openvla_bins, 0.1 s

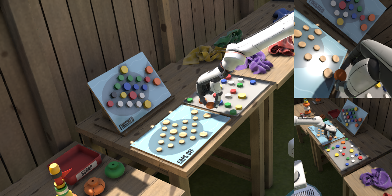R 296 24 1702, 17 86 49, -76 -20 61, 19, tips 21 39 176, 22 94 177, 9 64 89, -15 60 80, -31 59 72. Base. Camera 1764, -16 -87 -47

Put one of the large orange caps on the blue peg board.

123 132 125 127 127 127 8 128 128 128 128 128 128 128 128 128 128 128 128 128 128 128 128 128 128
